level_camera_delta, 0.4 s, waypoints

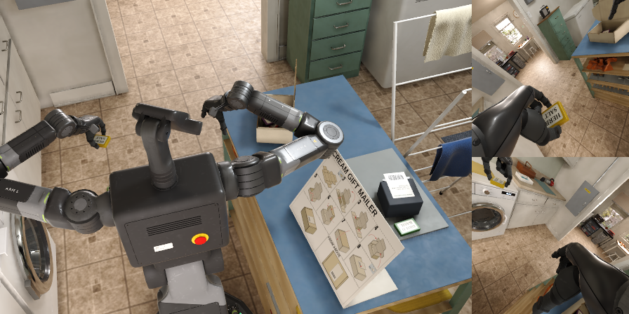R -126 1152 1244, -10 99 4, -69 -10 72, 69, tips 15 -12 123, 15 101 125, 6 44 75, -10 40 68, -22 38 62. L -524 1164 1186, 7 99 8, -26 9 -96, 24, tips 16 -21 124, 16 -75 125, 6 -45 63, -10 -43 56, -22 -42 51. Base. Camera 1412, -3 73 68, 100 4 0

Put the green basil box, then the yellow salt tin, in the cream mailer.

R511454505503507490489t500506501i500498500m500500499r500500498l501501498 L500500500500500500485t501479495i502522495m500501501r500501500l500500500 B500500500
